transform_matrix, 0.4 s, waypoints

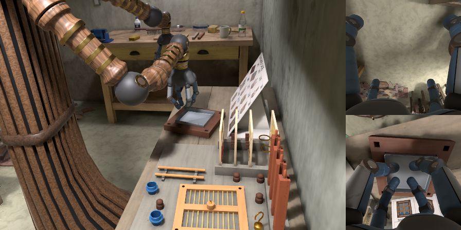R 508 138 106, 1 0 -100, 91 42 1, 31, tips 0 -26 179, 30 0 180, 0 25 178, -25 0 179. L 366 939 106, 0 0 -100, 67 -74 0, 195, tips 0 110 179, 110 0 179, 0 -110 179, -110 0 179. Camera 584 -1123 673, -9 89 -44, 100 7 -7
right matrix: -0.424 0.906 0.012 0.508 0.906 0.424 0.000 0.138 -0.006 0.011 -1.000 0.106; gripper: 0.031; thumb: 0.000 -0.026 0.179; index: 0.030 0.000 0.180; middle: 0.000 0.025 0.178; ring: -0.025 0.000 0.179
left matrix: 0.742 0.670 -0.001 0.366 0.670 -0.742 0.000 0.939 -0.001 0.000 -1.000 0.106; gripper: 0.195; thumb: 0.000 0.110 0.179; index: 0.110 0.000 0.179; middle: 0.000 -0.110 0.179; ring: -0.110 0.000 0.179

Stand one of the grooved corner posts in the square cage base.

right matrix: -0.602 0.799 0.000 0.568 0.799 0.602 -0.008 0.023 -0.006 -0.004 -1.000 0.170; gripper: 0.034; thumb: 0.000 -0.027 0.179; index: 0.027 0.000 0.178; middle: 0.000 0.027 0.179; ring: -0.027 0.000 0.179
left matrix: 0.742 0.670 -0.001 0.366 0.670 -0.742 0.001 0.938 0.000 -0.001 -1.000 0.107
